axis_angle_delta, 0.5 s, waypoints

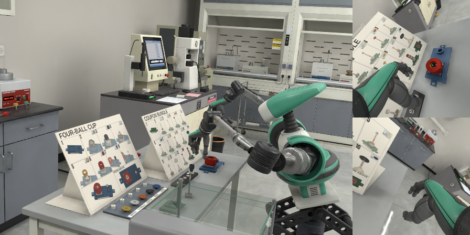R 483 -288 173, 1 1 -100, 94 -35 0, 50, tips 15 14 125, 24 80 126, 6 80 126, -10 40 66, -21 39 60. L 527 103 95, 1 1 -100, -54 84 0, 71, tips 15 -4 125, 24 -90 126, 6 -90 126, -10 -40 66, -22 -40 59. Base. Camera 433 1820 612, 12 -97 -20, -99 -14 7

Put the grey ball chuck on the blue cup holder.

right position: 0.0 0.0 0.0; gripper: 5.0; thumb: 0.0 0.0 0.0; index: 0.0 -0.1 0.0; middle: 0.0 0.0 0.0; ring: 0.0 0.0 0.0; little: 0.0 0.0 0.0
left position: 1.8 2.8 -0.1; rotation: 0.00 -0.01 1.00 37.4; gripper: 7.1; thumb: 0.0 0.0 0.0; index: 0.0 0.0 0.0; middle: 0.0 -0.1 0.0; ring: 0.0 0.0 0.0; little: 0.0 0.0 0.0
base: 0.0 0.0 0.0
